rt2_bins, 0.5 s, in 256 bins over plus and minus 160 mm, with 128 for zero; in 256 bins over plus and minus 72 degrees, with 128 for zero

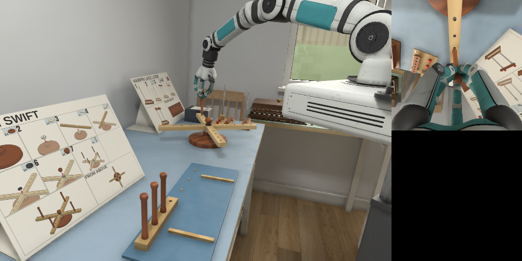R 847 -72 195, 25 -3 -97, 95 21 24, 9, tips 0 -12 146, 13 -3 147, 8 11 146, -6 10 147, -10 -3 147. Camera -209 736 428, 77 -56 -31, -58 -81 4

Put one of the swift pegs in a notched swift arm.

0 127 128 118 128 128 128 255 128 128 128 128 128 128 128 128 128 128 128 128 128 128 128
